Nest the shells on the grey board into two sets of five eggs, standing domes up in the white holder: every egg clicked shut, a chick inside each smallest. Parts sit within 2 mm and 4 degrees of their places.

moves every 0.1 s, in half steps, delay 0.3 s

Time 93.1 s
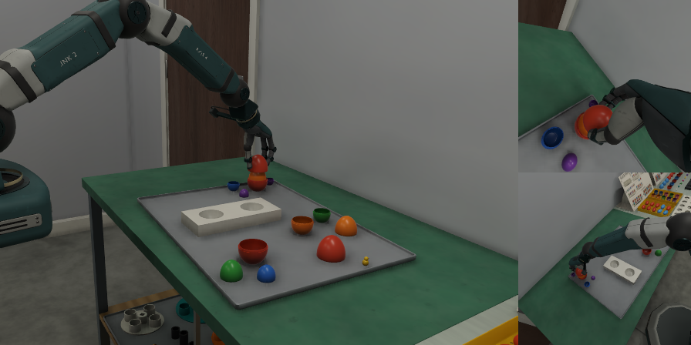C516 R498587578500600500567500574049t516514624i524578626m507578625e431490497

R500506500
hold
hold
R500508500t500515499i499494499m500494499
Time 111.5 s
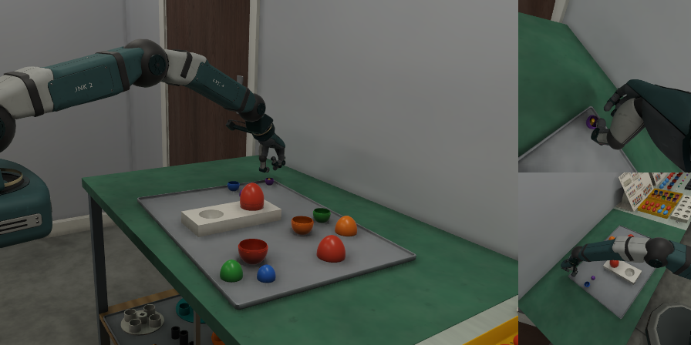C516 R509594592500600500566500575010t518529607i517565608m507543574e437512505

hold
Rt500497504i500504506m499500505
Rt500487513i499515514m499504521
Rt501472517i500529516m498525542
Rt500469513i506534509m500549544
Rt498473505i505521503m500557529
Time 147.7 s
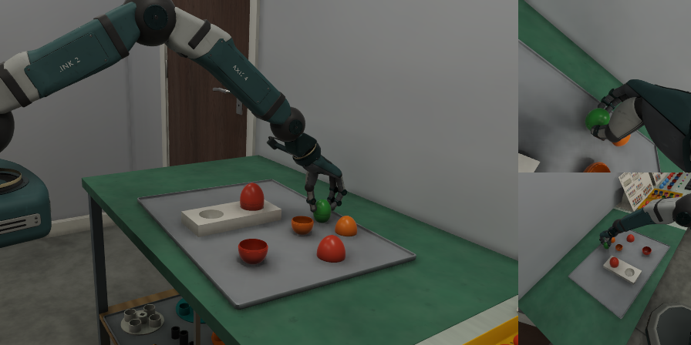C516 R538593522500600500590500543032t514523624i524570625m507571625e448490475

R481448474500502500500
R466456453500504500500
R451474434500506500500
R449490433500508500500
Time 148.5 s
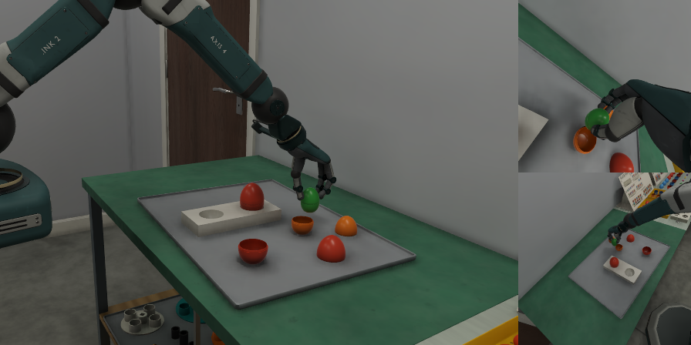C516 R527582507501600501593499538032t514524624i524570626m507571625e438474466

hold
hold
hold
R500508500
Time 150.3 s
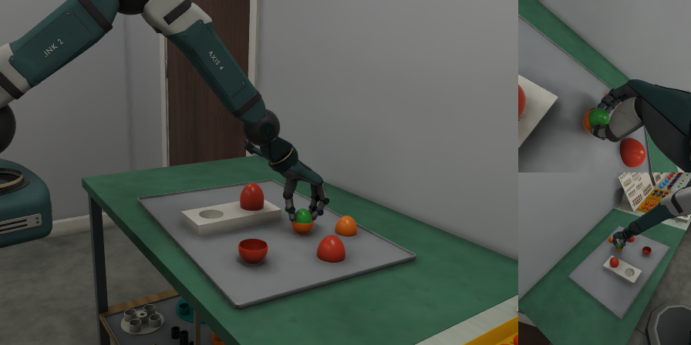C516 R524593503500600500593500537032t514524624i524570626m507571625e441478467

Rt500493500i500508500m500508500
Ri499507500m500508500
Rt500496500i499503500m500502500
Rt501499500
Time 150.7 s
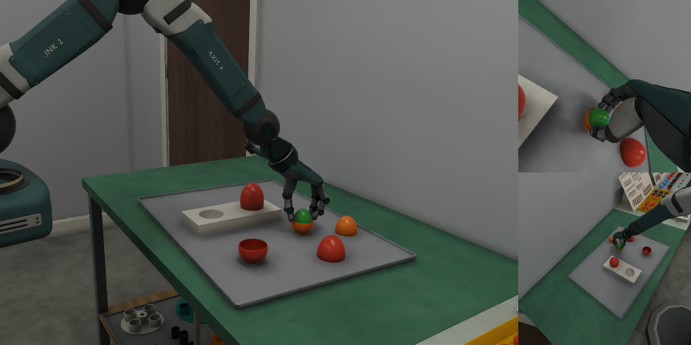C516 R524593503500600500593500537041t514519625i525575626m507576625e441478467

R500494500
R500484500
R507470500500502500500t500501500
R517460501
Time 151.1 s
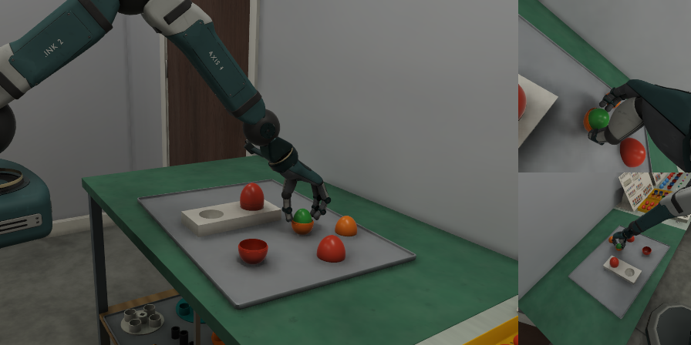C516 R524593503500600500593500537048t515515625i524578626m507578625e441477467

R540460503500502500500
R565468506500502500500
R581482509500504500500
R585498508500504500500
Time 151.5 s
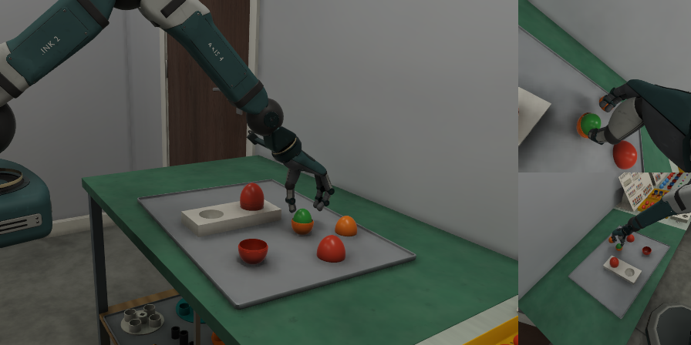C516 R528585504500600500593500536047t515516625i524578626m507578625e440476466

R575510507
R560518505500502500500
R540522503
R520520502
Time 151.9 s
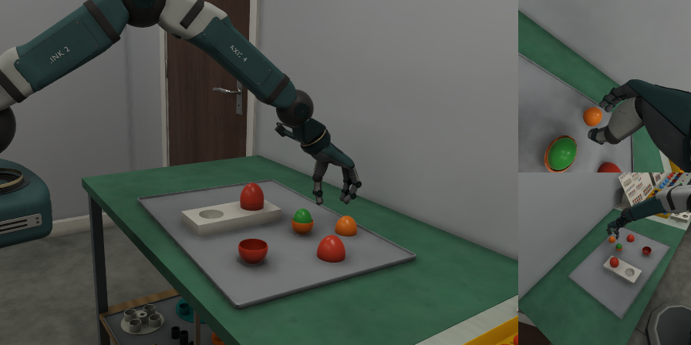C516 R545584506499600500594501534047t515516625i524578626m507578625e448486467

R507516500501500497500
hold
hold
hold
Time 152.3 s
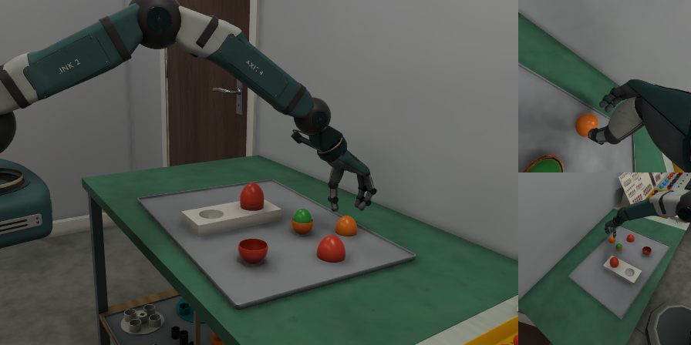C516 R550588507500600500594500533047t515516625i524578626m507578625e452492468

R500508500t500496500i500504500m500504500
R500518500
R500532500
R498538501
R498538501
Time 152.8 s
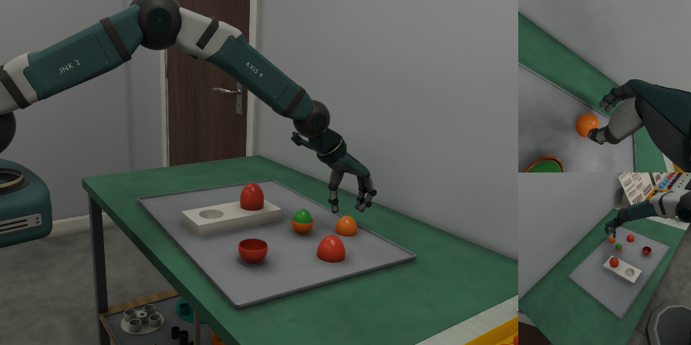C516 R550590507500600500594500533052t515513625i524581626m507581625e453493468

R500532500
R500520500
R500512500
R500504500
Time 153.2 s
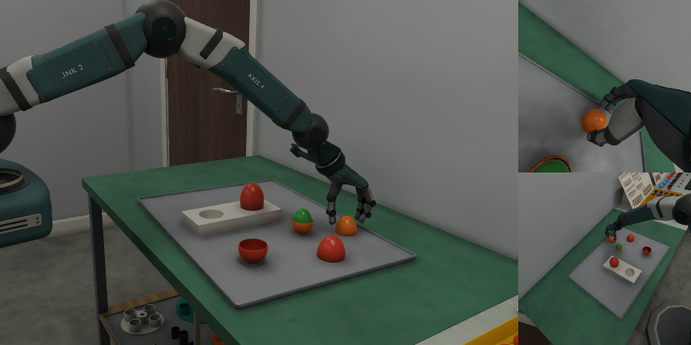C516 R550597507500600500594500533055t515512625i524582626m507582625e454497469

hold
hold
Rt500506500i500495500m500495501
hold
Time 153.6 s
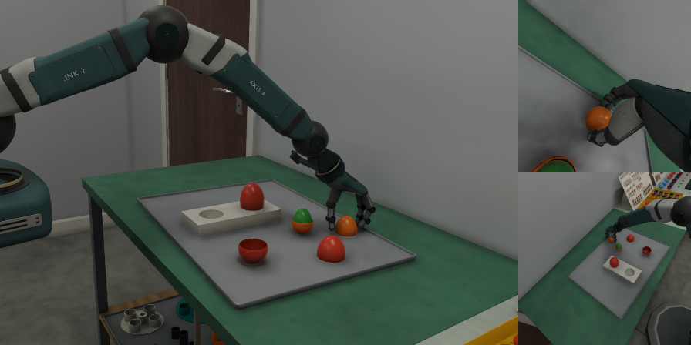C516 R550599507500600500594500533055t515512625i524582626m507582625e455498469

Ri500495500m500495500
Rt500505500i500494500m500494500
Rt500500499m500494500
Ri500499500m500499500
Rt500505499i500499499m500499499
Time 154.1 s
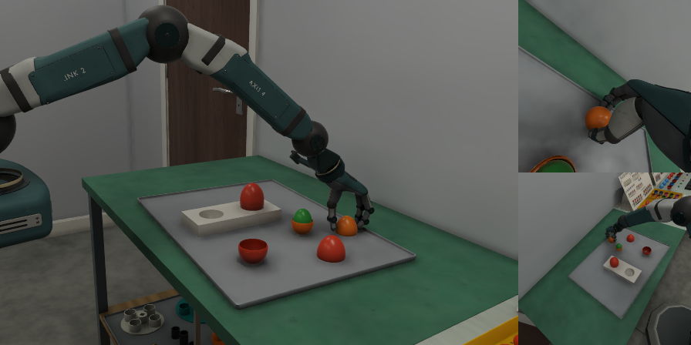C516 R550599507500600500594500533044t515517625i524576626m507576626e455498469

Rt501511499i500498499m500498498
Rt501512499i500496499m500496498
hold
R500496500i499494500m499494499
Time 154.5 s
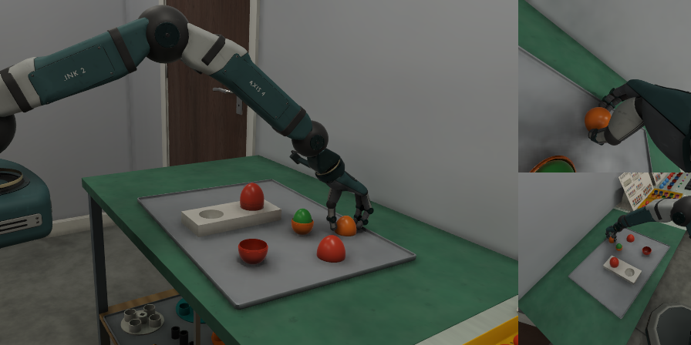C516 R550599507500600500594500533043t515517624i524575625m507575626e455498469

R500486500i499494499
R497472499t500510498
R494454499m500495499
R480440498
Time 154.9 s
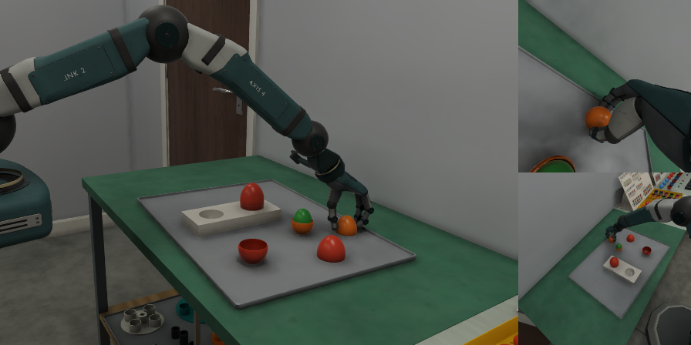C516 R550598507500600500594500533040t515519624i524574625m506575625e455497469

R460430497
R436440493500498500500
R416462491500496500500
R412486491
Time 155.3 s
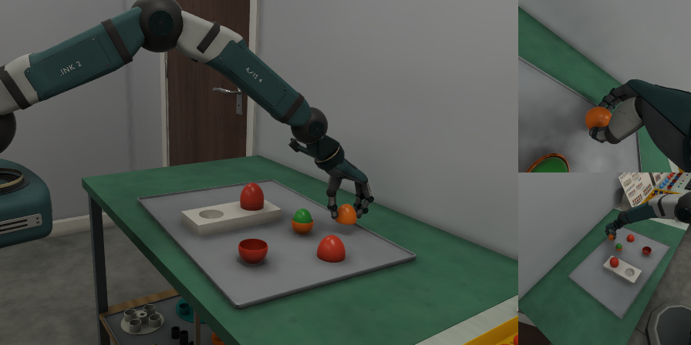C516 R548588506500600500594500533040t515519624i524574625m506574625e449487467

R422500492499496503500
R443506496
R465508496
R480506498
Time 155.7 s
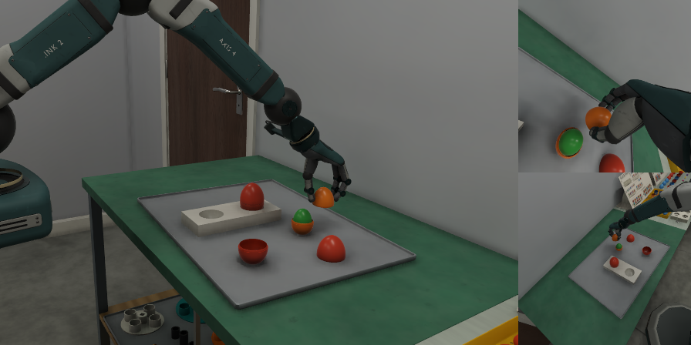C516 R531581504501600501594499535039t515520624i524574625m506574625e439475465

hold
hold
hold
R501508502
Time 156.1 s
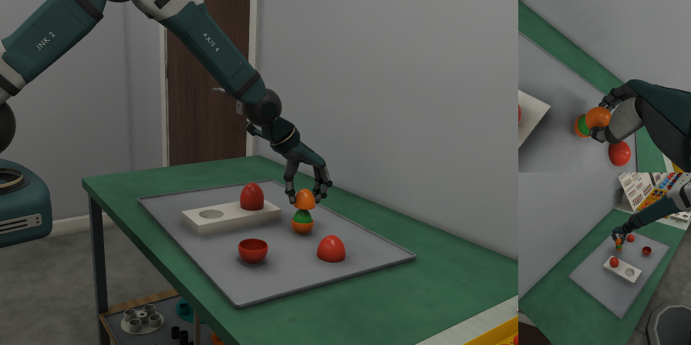C516 R524583503500600500593500536039t515520624i524574625m506574625e437473465

R501516502
R501528502
R501534502
R501532502
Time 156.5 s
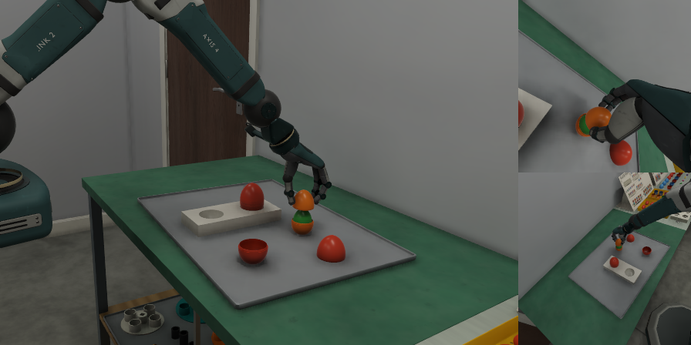C516 R525585504500600500593500536040t515519624i524574625m506574625e438473465

R500526500
R500518500
R500510500
R500504500
